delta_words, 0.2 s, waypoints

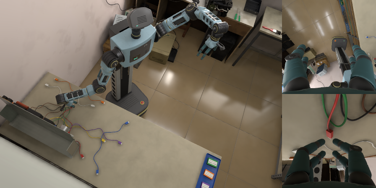R -452 1674 753, 16 94 31, -88 -1 48, 17, tips 18 -17 131, 19 17 131, -19 17 131, -19 -17 131. L 545 1089 908, 0 100 0, -77 0 -64, 112, tips 19 66 131, 19 -66 131, -19 -66 131, -19 66 131. Base. Camera 1730, 8 89 46, 100 -8 0

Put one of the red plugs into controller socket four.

R right 0 tipaway 1 tipleft 2t500500500i500500500m500501500r500500500 L away 1 tipaway 0 B500500500
